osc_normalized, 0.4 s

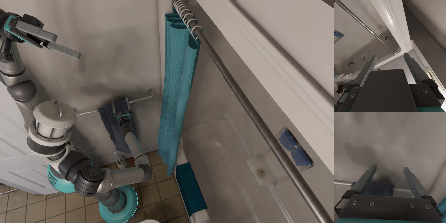R 457 150 1337, 56 83 4, 83 -56 6, 80. L 213 -124 2043, 25 -97 -6, -42 -16 89, 80. Camera 64 -572 2347, 43 36 -83, 63 -78 -1

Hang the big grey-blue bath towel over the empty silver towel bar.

done
